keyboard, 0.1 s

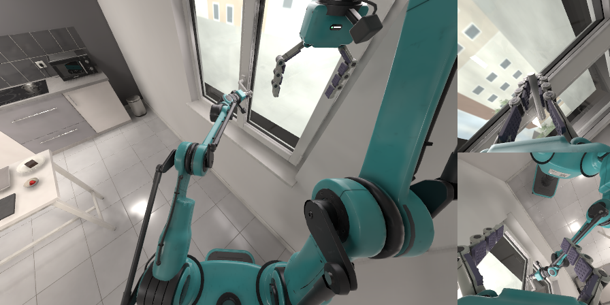R 178 195 345, 0 100 0, -100 0 5, 116. L 127 502 904, 57 25 78, -52 84 11, 15. Camera 1975, 0 77 64, 100 0 0

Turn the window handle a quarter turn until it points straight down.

L> a3 f5 w3 i3 j3 x15
